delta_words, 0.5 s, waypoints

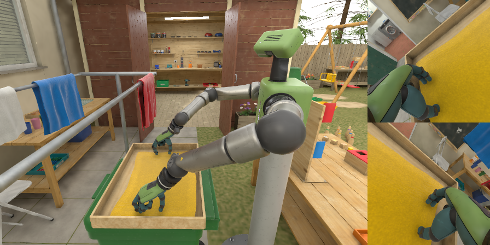R -123 549 966, 0 100 0, -100 0 2, 56, tips 15 13 125, 23 84 125, 6 85 125, -10 41 65, -21 39 59. L -126 549 552, -1 100 1, 100 1 -3, 57, tips 15 -13 124, 24 -84 125, 6 -85 125, -10 -40 65, -21 -40 59. Camera 1473, 0 36 93, 100 1 0

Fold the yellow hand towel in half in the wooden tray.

R down 7 near 1 tipaway 0 open 6t500495500i500502500m500500500r500500501l500500500 L down 7 tipaway 0 open 6t500505500i500498500m500500500r500500501l500500501
